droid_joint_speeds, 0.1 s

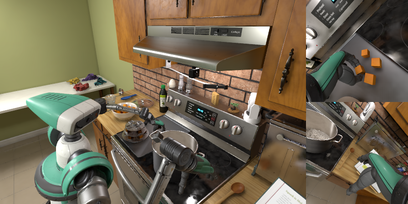R joints -50 80 110 105 95 -105 6, 329 -497 284, 0 0 -100, 100 0 0, 96, tips 15 -12 123, 21 106 124, 4 106 125, -13 107 122, -28 104 102. L joints 103 36 -97 91 64 -62 55, 616 88 26, 0 0 -100, -99 15 0, 25, tips 15 -26 124, 24 -65 126, 6 -65 125, -10 -41 66, -21 -39 60. Torso joints 231. Base. Camera -17 -777 784, 51 75 -42, 82 -57 -3

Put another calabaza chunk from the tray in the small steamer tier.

[0.00, 0.00, 0.00, 0.00, 0.00, 0.00, 0.00, 0.00, 0.000, 0.000, 0.000, 0.000, 0.000, 0.000, 0.000, 0.000, 0.000, 0.000, 0.000, 0.000, 0.000, 0.000, 0.000, 0.06, 0.00, 0.05, 0.00, 0.08, -0.08, -0.05, 0.80, 0.007, -0.040, -0.009, -0.005, 0.025, -0.010, 0.000, 0.013, -0.009, 0.000, 0.000, 0.000, 0.000, 0.000, 0.000, 0.000, 0.000, 0.000, 0.00]
